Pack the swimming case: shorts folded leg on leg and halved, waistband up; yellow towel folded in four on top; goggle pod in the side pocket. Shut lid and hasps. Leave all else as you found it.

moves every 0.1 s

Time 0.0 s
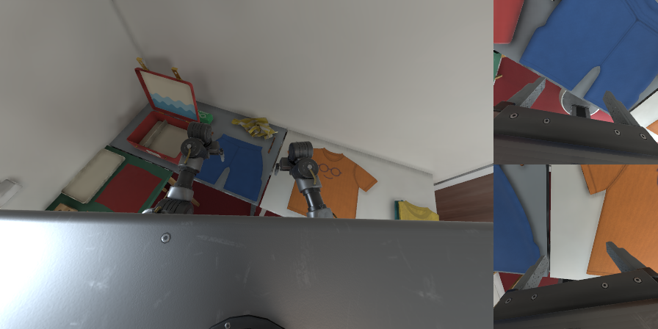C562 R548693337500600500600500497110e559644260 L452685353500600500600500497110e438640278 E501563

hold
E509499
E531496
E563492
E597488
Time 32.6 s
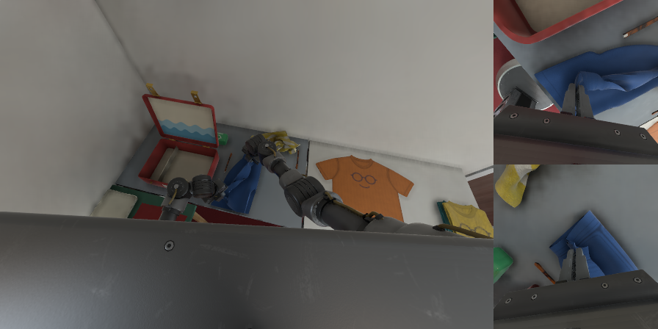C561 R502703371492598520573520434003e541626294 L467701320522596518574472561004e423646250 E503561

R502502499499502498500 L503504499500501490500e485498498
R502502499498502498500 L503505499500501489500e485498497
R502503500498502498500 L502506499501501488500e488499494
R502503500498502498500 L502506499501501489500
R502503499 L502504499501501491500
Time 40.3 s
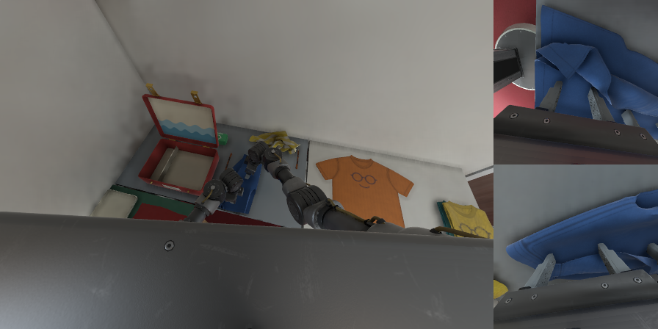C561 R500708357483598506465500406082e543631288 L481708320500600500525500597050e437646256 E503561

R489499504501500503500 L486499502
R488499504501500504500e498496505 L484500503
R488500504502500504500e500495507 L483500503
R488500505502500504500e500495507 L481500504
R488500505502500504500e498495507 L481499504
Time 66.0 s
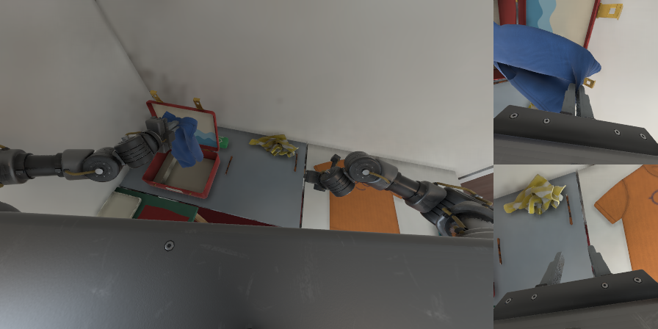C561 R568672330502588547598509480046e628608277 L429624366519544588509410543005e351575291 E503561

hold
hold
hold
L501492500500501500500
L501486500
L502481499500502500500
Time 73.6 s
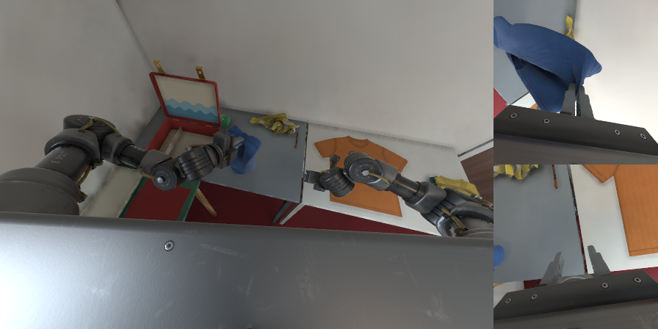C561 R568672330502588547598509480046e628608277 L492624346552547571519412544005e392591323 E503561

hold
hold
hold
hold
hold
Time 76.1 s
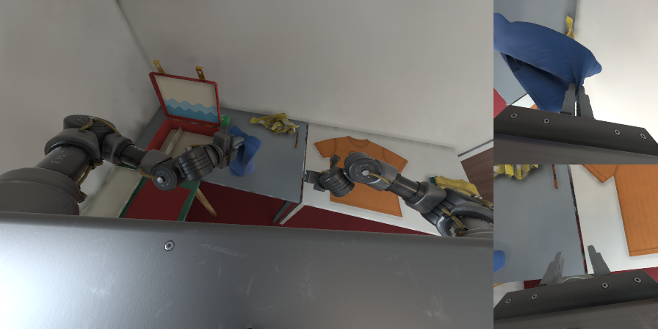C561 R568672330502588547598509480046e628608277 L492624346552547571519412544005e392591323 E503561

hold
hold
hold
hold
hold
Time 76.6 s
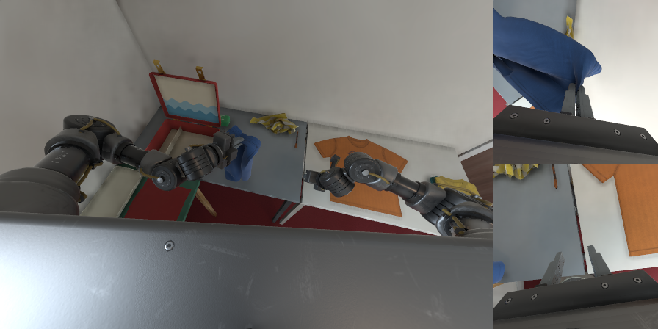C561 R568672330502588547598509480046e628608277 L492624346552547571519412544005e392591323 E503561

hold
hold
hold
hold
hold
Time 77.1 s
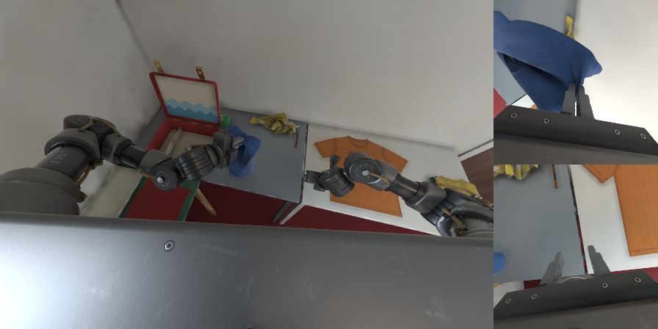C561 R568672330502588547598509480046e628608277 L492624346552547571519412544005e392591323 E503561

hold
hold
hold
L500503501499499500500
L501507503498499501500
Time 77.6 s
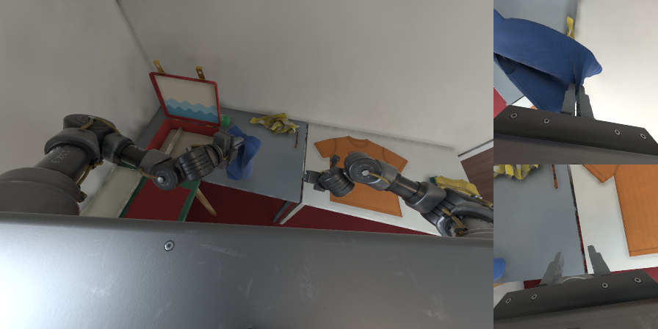C561 R568672330502588547598509480046e628608277 L492625346552548571519413545005e392591323 E503561

L502510505498499502500
L503511505497499502500e504475513
L506511502496499502500e495502497
L503510504496498502500e486530479
L502510503e487557463
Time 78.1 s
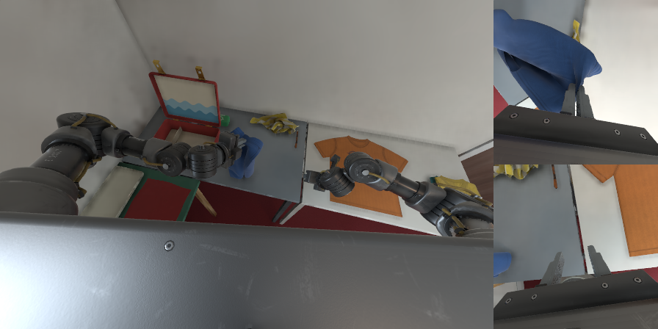C561 R568672330502588547598509480046e627608277 L493630349548553570521416550005e391589323 E503561

L497509505498499502500e494566454
L497508505498499502500e504562454
L496507507498498502500e510550462
L500508508498498502500e518542469
L501512510497497503500e523536475
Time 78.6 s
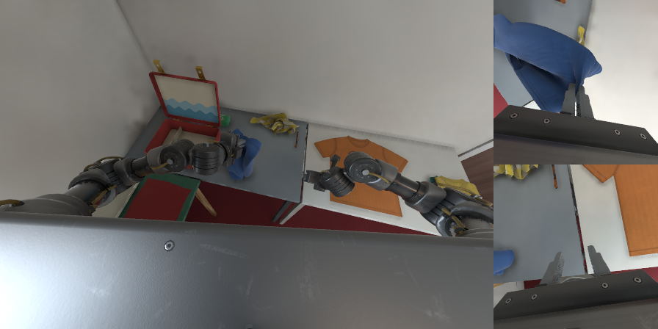C561 R568672330502588547598509480046e627608277 L493635352545558568522419554005e393616304 E503561

L502514511497497503500e523527481
L502515512497496502500e520519485
L503516513497496502500e519516489
L504516514496496502500e520514491
L504517515496497502500e521512493
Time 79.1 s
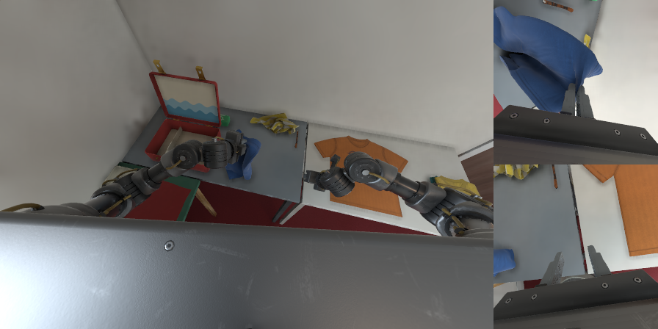C561 R568672330502588547598509480046e628608277 L494643358538564567522424561004e404627297 E503561

L504518516496497502500e521510494
L504518517496496502500e520509495
L504519517496496502500e521508496
L504519517496496502500e521506498
L505519517496496503500e521505499
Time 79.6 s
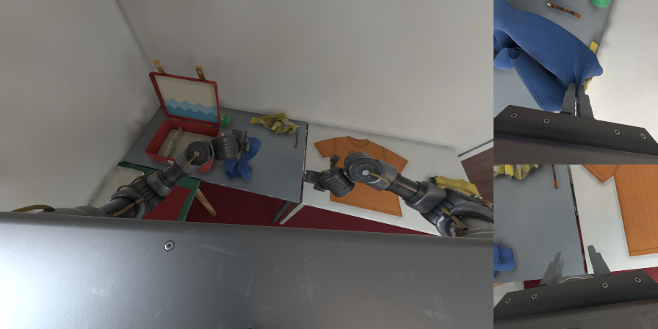C561 R568672330502588547598509480046e628608277 L496653367531570564521429567004e414631295 E503561

L505519518496496503500e522504500
L504519517496496502500e521503500
L504520517496497502500e521502501
L504519517496497502500e519499505
L504519518496497502500
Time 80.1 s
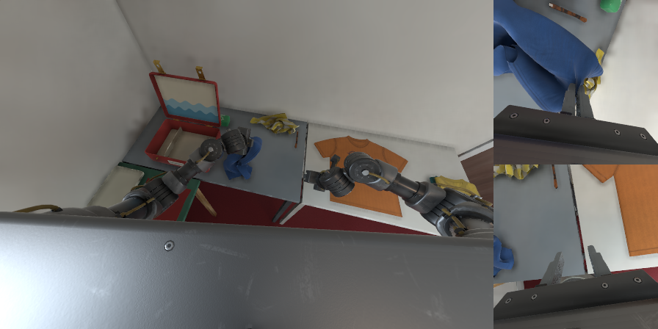C561 R568672330502588547598509480046e627608277 L499663376525576561519435573004e424633295 E503561

L504519518496497502500
L504519517496497502500
L504519517496497502500
L504519516496497502500
L504519516496497502500
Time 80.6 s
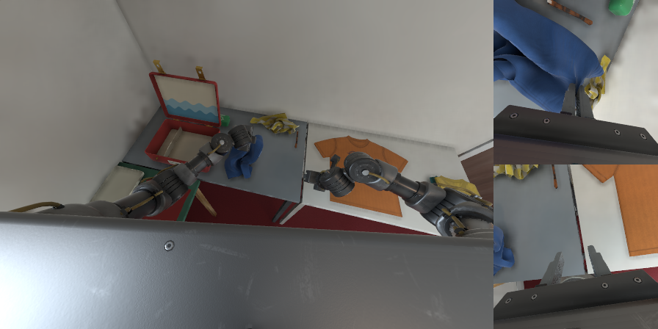C561 R568672330502588547598509480046e627608277 L501673384519581556518441579004e432629301 E503561

L504519515497497502500
L504518515497498502500
L503518514498499502500
L503518514499499501500
L502519513499499501500
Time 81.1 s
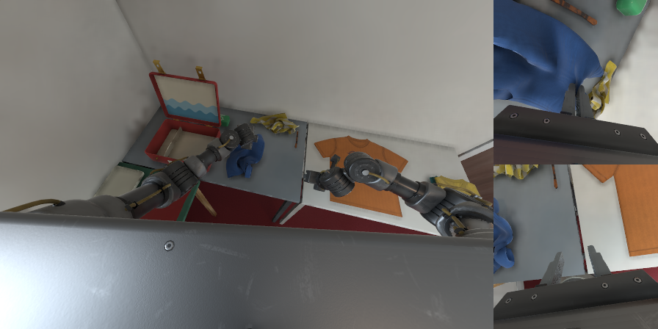C561 R568672330502588547598509480046e627608277 L503682392515583554517444581004e441625306 E503561

L503518512499500501500
L503517511499500502500
L504517511
L503516510499499501500
L502515509
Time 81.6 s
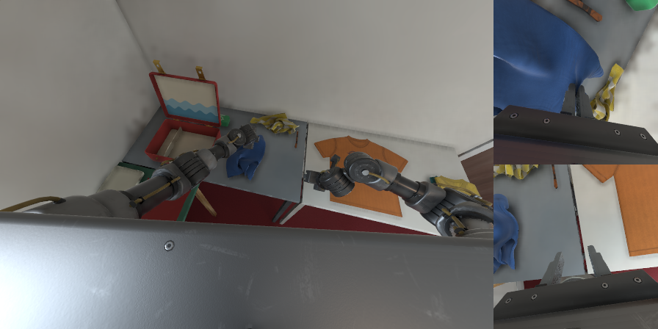C561 R568672330502588547598509480046e627608277 L504691397513584552518446582004e451618311 E503561

L503514510
L503513508500500501500
L501508504
hold
hold
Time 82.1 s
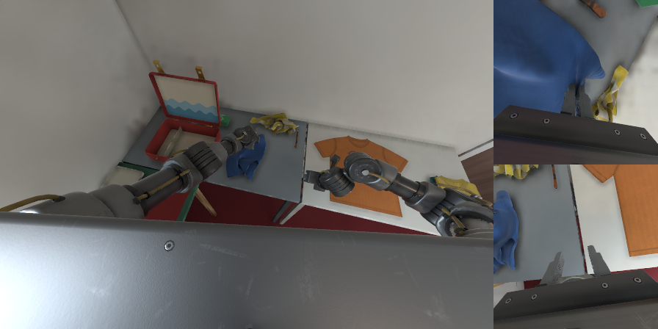C561 R568672330502588547598509480046e627608277 L505695400512584552518446582004e462610314 E503561

L499500500
hold
L500500500499500501500
hold
hold
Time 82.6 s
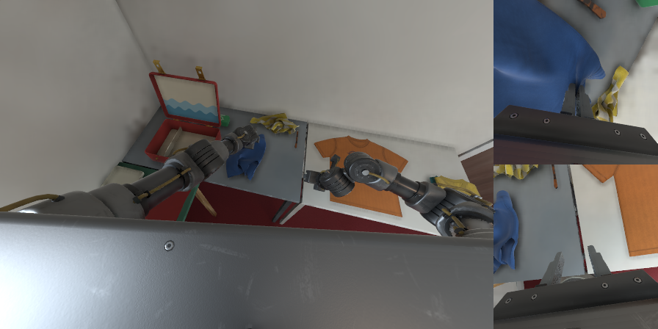C561 R568672330502588547598509480046e627608277 L505696400511585552519447583004e464608315 E503561

hold
L500499500
L500500500
L500503499
L500505497501500500500
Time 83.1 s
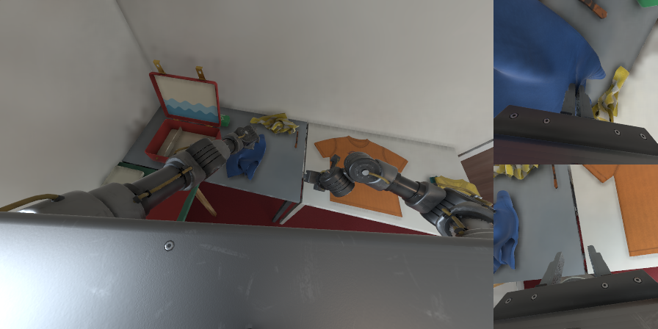C561 R568672330502588547598509480046e627608277 L505696400511585552519447583004e466607315 E503561

L499507496
L498509495501500499500
L499505498501500499500
hold
hold
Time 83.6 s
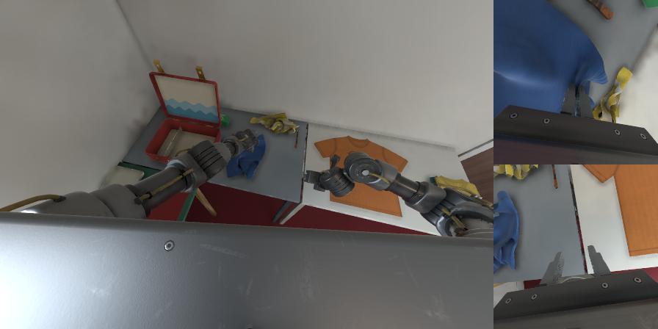C561 R568672330502588547598509480046e628608277 L505699399512584554518445582004e466608314 E503561

L500500499
R500500500
hold
hold
L500497500500500500540
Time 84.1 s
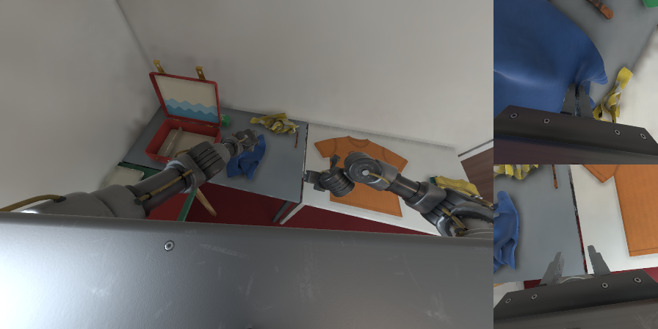C561 R568672330502588547598509480046e628608277 L505699399512584553518445582004e466609314 E503561

L500495500500500500540
L499493499499500500540e482509500
L499491500499500500537
L499490499
L499491499499500500500
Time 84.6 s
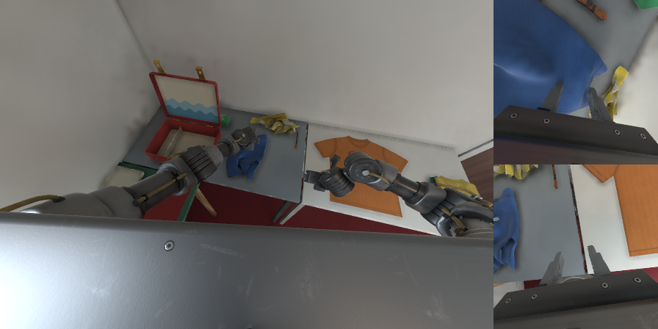C561 R568672330502588547598509480046e628608276 L504695398512584553519446582047e458613313 E503561

L499492499
L498493500
hold
hold
hold
hold
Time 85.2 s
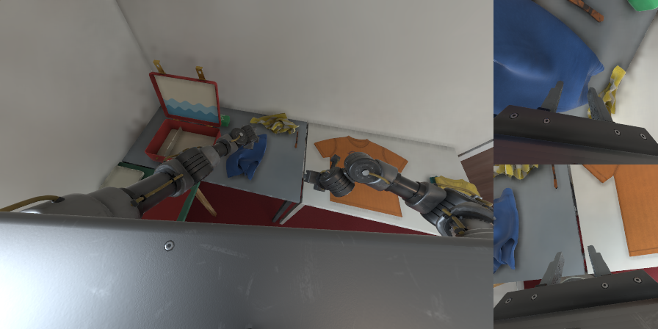C561 R568672330502588547598509480046e628608276 L504693398512584552518446582047e454615313 E503561

R494500502500496500500 L497496498498501500500
R487501504499493500500 L493492495497502500500
R482502505499490500500 L489490493496503499500
R480502506499488499500 L488489492496504499500
R478502507499487499500 L487488492495505499500
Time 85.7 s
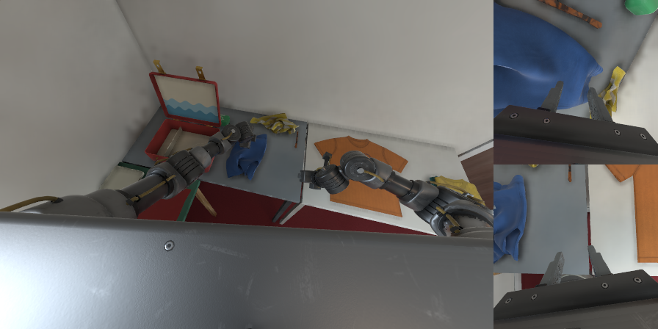C561 R561673333495589545600508495046e626610278 L500688395515587547522451584047e447618312 E503561

R476503507499486500500 L487488490495505499500
R475504507498484500500 L486488489494505499500
R473505507498483499500 L485488488494506499500
R471505507499482499500 L483490486494506499500
R469506506499481499500 L483492485493506499500
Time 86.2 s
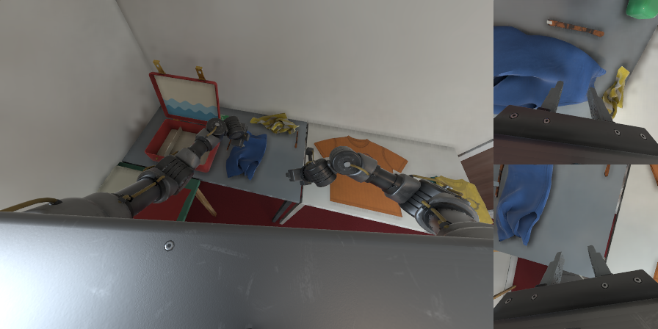C561 R548675336484590540597507523046e619612284 L493683389520591537529458586047e438622310 E503561

R469507506499480498500 L482494483493506499500e489503498
R469508507499480497500 L483497482493505499500
R469509507499480498500 L482500481492504499500
R467510506498479498500 L483500480492502499500
R468509507498479498500e476499522 L482501478492501499500
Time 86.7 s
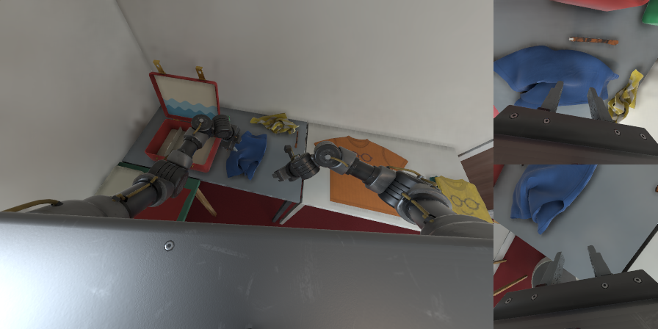C561 R532680340475592531584504555046e609614292 L484682380524594524535469588047e434624307 E503561

R469509507499480498500e475498522 L483502477492501499500
R470508507500480498500 L483503478492501499500e506507491
R471508506500480498500 L484504478492501499500e511508489
R473507506500481498500 L486505477492501499500e514507489
R474508505500482498500 L486505477493501499500e514506491
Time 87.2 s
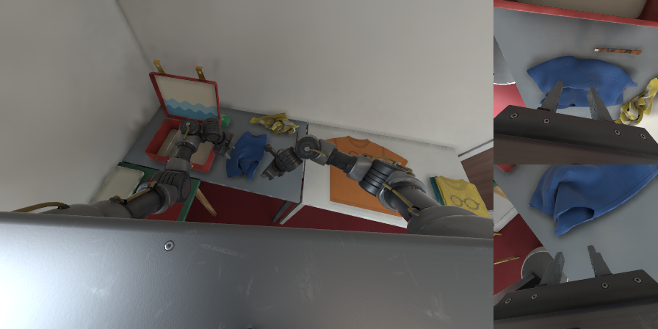C561 R518684343470593521560502580046e596613302 L475683369526596511536479591047e436628302 E503561

R475507505500482498500 L487505479494501499500e521506489
R477507504500483498500 L488506480494501500500e532507484
R479506505501485499500 L489507480494501500500e534505484
R482506504501487499500 L491508480494501500500e528503486
R484504504500488499500 L491508483495500500500e520503489
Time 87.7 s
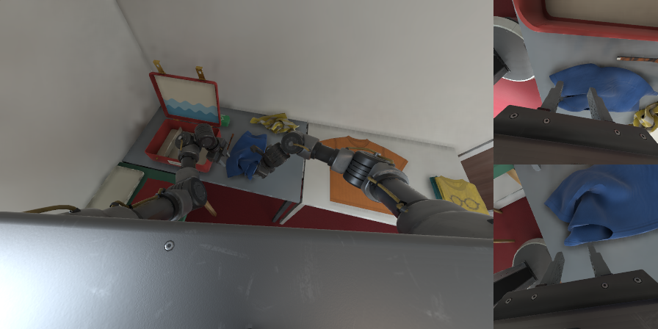C561 R507687345468594513537500593046e585612308 L469687360528596502537488592047e448631296 E503561

R486503503500490499500 L494506488496500500500e513502493
R491502501500494500500 L496503493e506501497
R496501500 L499501497
hold
R501500500500500500500
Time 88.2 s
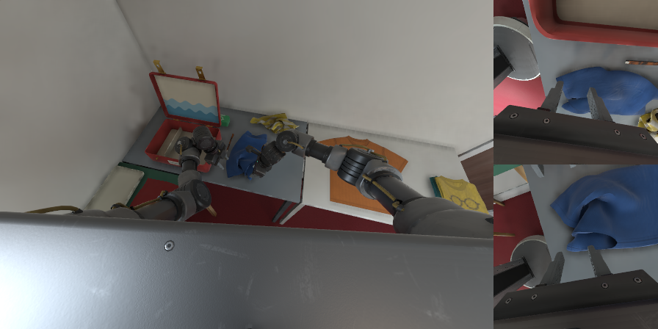C561 R504688346467594510530500595046e581611310 L468688357528596499537490592047e452631294 E503561

hold
R499501500500500500460 L501500501
R497503498500499500460 L504500501499498501500
R496505497500499500460 L507501501499497502500
R495507497501499501463 L510503501499496503500e497504495
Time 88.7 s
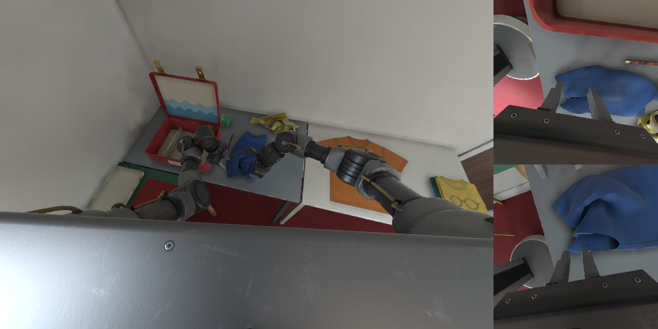C561 R503689345467594510529500596016e580611310 L470688357526597499535492593047e451631293 E503561

R494508496501498501500 L510505501498496503500e495504495
R494510496500498501500 L511507501498495503500e492503498
R494511497500498501500 L510510501498494503500
R495514498500498502500 L509513500498494504500
R495513499 L508514500498494504500
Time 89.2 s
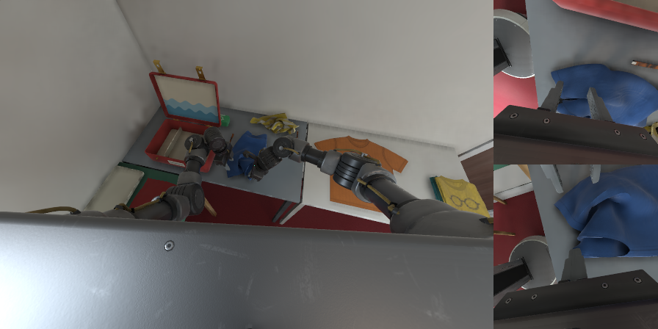C561 R500695344464593509526500597000e578614309 L475693358520598497526497596047e447633293 E503561

R496514500501499501500 L508514500498495504500
R496514500 L506515500499496502500
R497514500 L505516499500498501500
R498512500 L503517499
R498511500500500500500 L503516499
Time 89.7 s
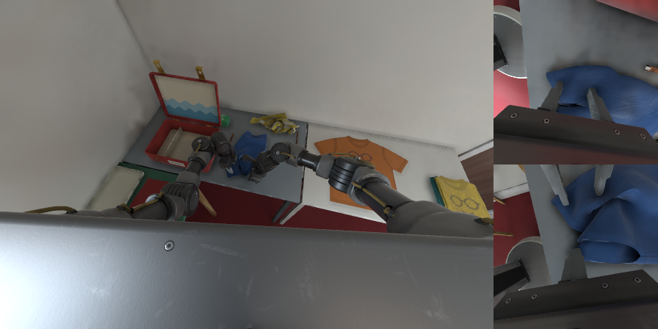C561 R499702344464593510525500597000e575616307 L478701358517599497522499598047e443633294 E503561

R499508500 L502512500
L501506500
hold
R500503500
L500502500
hold
L498502500
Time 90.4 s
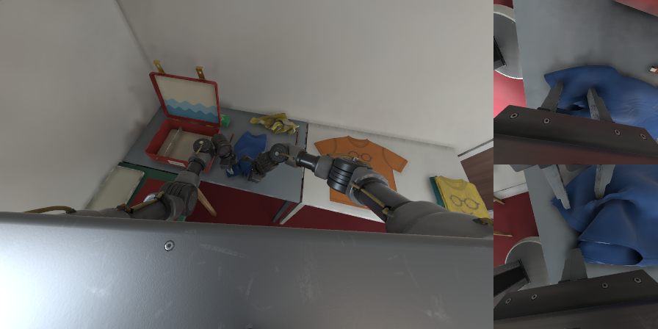C561 R498703344464593510525499597000e574617307 L478703358517599498522499598046e441633295 E503561

L495502501499500501500
L492502501499500502500
L491502501500500502500
L490502501500500502500
L489502502500500502500
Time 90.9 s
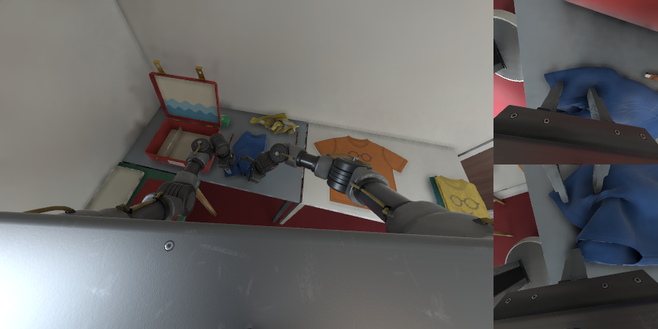C561 R498703344464593510525499597000e573617307 L474703359514599498522499598047e440633295 E503561

L487502502500500503500
L486501502500500503500
L485501501500499503500
L485502501500499503500
L486501501500500503500
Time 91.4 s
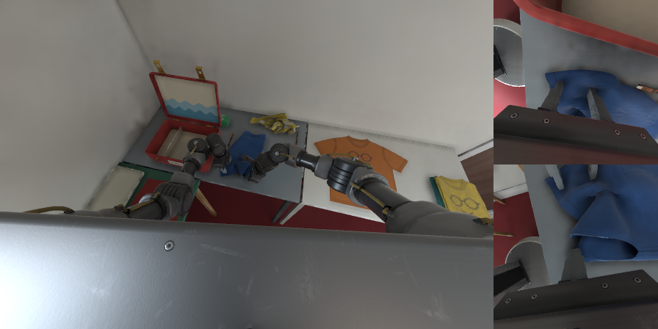C561 R498703344464593510525499597000e574617307 L468703359510600499521499598047e437634294 E503561

L487501501
L487501501500500502500
L487501501500500502500
L488501501500500502500e493499503
L490501501500500502500
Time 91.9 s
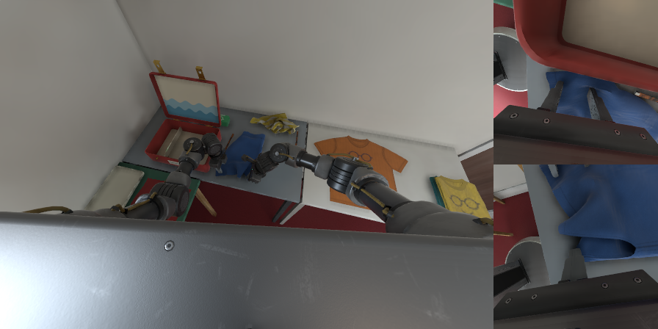C561 R498702344464593510525499597000e574617307 L462703360507600499522499598046e434634294 E503561

L492501501
L493501500500500501500
L495501500
hold
hold
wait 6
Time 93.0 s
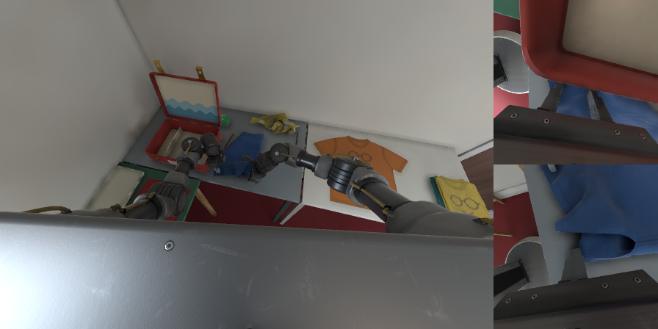C561 R498702344464593510525499597000e574617307 L460703360506600500522499598047e433634294 E503561

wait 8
R500500500500500500540 L500496501502500500500
R500496500500500501540 L499492500503500500500
R500492500501500501540 L500488500505501500500
R501489500501500501539 L500485500506502500500
R500488499502500501500 L500483500507502499500
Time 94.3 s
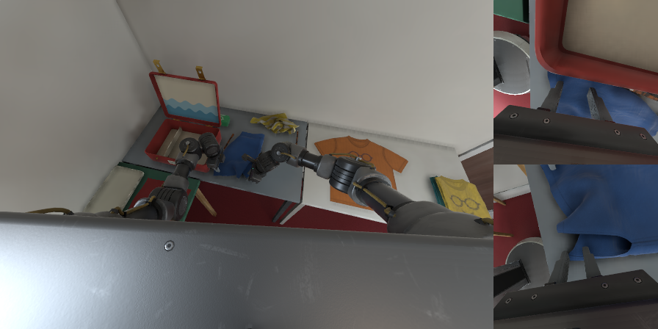C561 R498700344463592511525499597033e576616307 L460699359506600506523493597047e433636290 E503561

R500488500502501502500 L499481500507502499500
R496488501502504503500 L498479501510503499500
R491488503502507504500 L498475502513504500500
R482488504502508505500 L496472503516506501500
R474489506502509506500 L493469505517506501500e478505484
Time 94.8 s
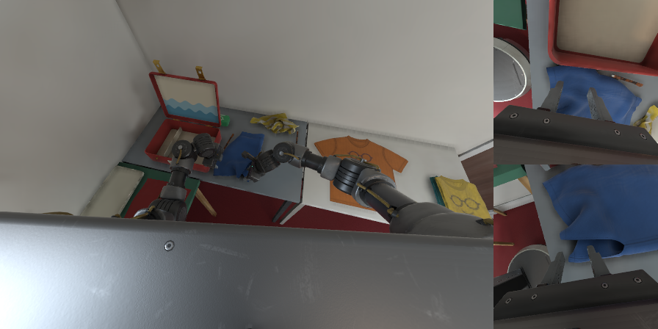C561 R495694345459590517532497595044e578617305 L459688360507597524529475592047e432640281 E503561

R468490508503510506500 L490470507518507501500
R466492509503510505500 L489474508517507501500
R467495509502509505500 L488481508515507502500
R469498509502508505500 L486487508512507502500
R472500508501507504500 L481492509508507504500
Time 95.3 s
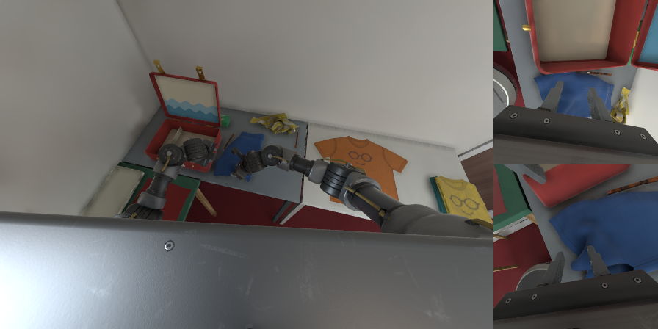C561 R480691349454585527547497588044e568621304 L453676364509587548540453578047e411639277 E503561

R474501507501506503500e476501501 L477494509506506505500
R476503507501506502500 L473495510505505505500
R477505508501505502500 L470496510504505505500e471489503
R478506507501505502500 L469496511503505505500e473488504
R479507506501504502500 L468497511503505505500
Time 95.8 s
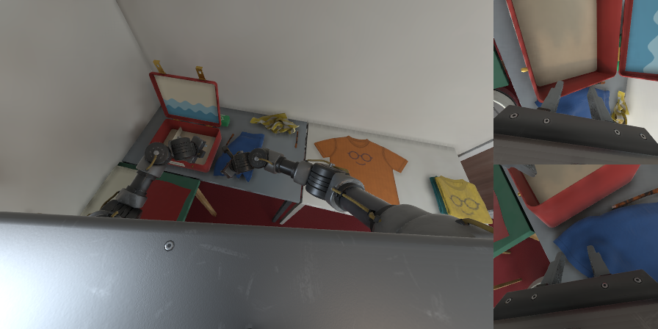C561 R467693353454583532555499583044e556621303 L440674369506584554552451570047e397634278 E503561

R481508505500504502500 L469498510503504504500
R483508504500504502500 L471498509503504504500
R486507504501503502500 L473499508503503504500
R488506503501503501500 L477499507502503503500
R493503503 L486500504501502502500
